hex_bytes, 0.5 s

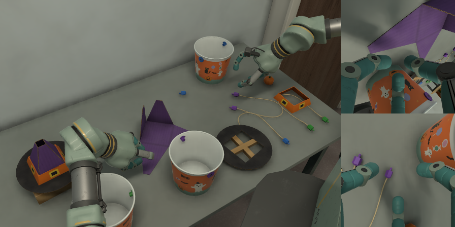R 255 696 855, -50 84 23, 29 -8 95, 56, tips 0 -37 147, 31 18 146, -31 18 146. L -62 726 549, 48 77 42, -29 -32 90, 20, tips 0 18 147, 16 -9 147, -15 -9 146. Base. Camera 1594, 1 72 70, 100 -2 0

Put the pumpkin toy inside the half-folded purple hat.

3C9B916B648180F904958800800800800800800800800800800800800800800800DB1800800800800800800800800800800800800
